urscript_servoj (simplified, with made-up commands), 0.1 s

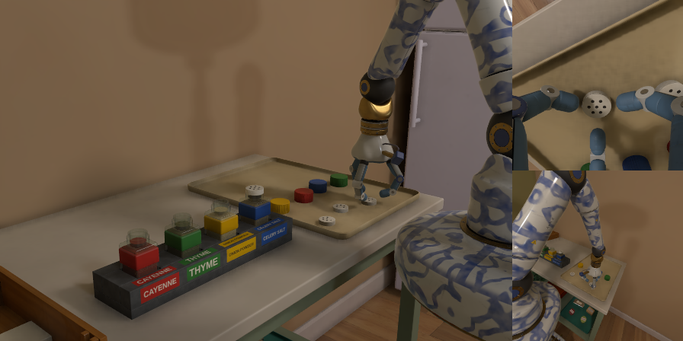R joints 20 24 1 127 -1 29 -54, 402 -119 21, 1 -1 -100, 81 59 0, 44, tips 0 -30 133, 26 15 133, -26 15 133. Torso joints 522. Base. Camera -204 930 444, 64 -71 -29, -74 -67 0
servoj([0.3492, 0.4113, 0.0192, 2.2140, -0.0205, 0.5045, -0.9405])
rq_move(176)
set_thumb([0.000, -0.030, 0.133])
set_index([0.026, 0.015, 0.133])
set_middle([-0.026, 0.015, 0.133])
set_torso([0.522])
set_base([0.000, 0.000, 0.0000])

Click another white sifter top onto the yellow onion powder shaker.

servoj([0.3477, 0.4282, 0.0174, 2.2096, -0.0232, 0.4907, -0.9388])
set_thumb([0.000, -0.031, 0.132])
set_base([0.000, 0.000, -0.0003])
